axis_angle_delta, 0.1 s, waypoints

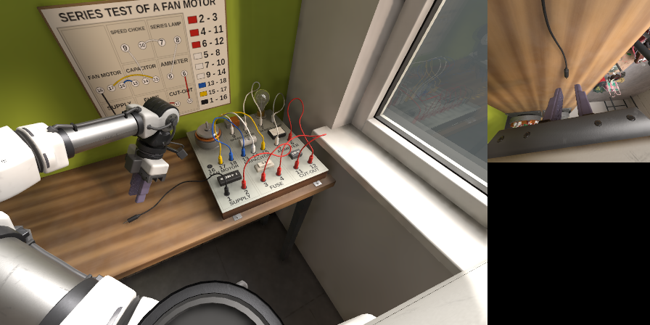R 650 117 85, -26 52 -81, -90 -45 0, 24. Base. Camera 244 -28 567, 63 -24 -74, -35 -94 0

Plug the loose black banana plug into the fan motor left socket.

position: 0.4 0.8 -1.7; rotation: 0.90 0.44 0.04 2.1
base: 0.0 0.0 0.0
